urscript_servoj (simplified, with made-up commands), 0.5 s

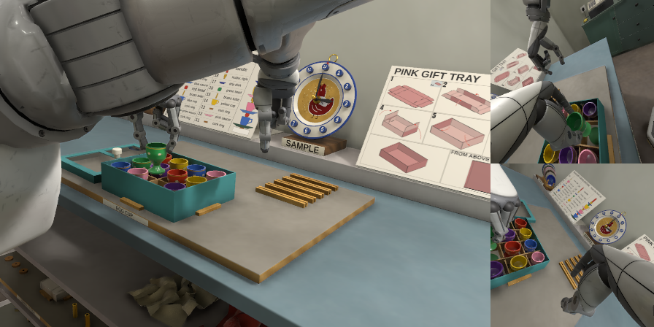R joints 106 89 -99 130 -104 53 -123, 491 -243 179, 0 -1 -100, 97 23 0, 29, tips 13 19 134, 16 82 136, 7 47 80, -11 44 71. L joints 85 51 -77 137 70 -51 35, 455 -33 146, 1 0 -100, -23 97 0, 21, tips 14 -25 134, 16 -76 135, 7 -48 68, -11 -47 60. Torso joints 628. Camera -190 -458 349, 90 33 -29, 36 -93 7
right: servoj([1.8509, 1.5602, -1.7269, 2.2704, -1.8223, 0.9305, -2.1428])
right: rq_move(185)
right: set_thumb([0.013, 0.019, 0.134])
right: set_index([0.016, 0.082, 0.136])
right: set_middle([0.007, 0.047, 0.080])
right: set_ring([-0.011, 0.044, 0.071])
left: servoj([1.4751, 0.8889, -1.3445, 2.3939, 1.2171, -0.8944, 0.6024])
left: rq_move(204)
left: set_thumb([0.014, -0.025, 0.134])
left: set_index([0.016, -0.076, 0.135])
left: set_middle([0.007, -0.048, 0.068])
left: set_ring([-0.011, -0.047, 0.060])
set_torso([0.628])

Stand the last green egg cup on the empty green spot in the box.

right: servoj([1.8510, 1.5610, -1.7268, 2.2715, -1.8229, 0.9307, -2.1421])
right: set_index([0.016, 0.081, 0.135])
right: set_ring([-0.011, 0.043, 0.070])
left: servoj([1.4680, 0.8837, -1.3479, 2.3934, 1.2095, -0.8936, 0.6034])
left: rq_move(242)
left: set_thumb([0.015, -0.039, 0.131])
left: set_index([0.018, -0.063, 0.132])
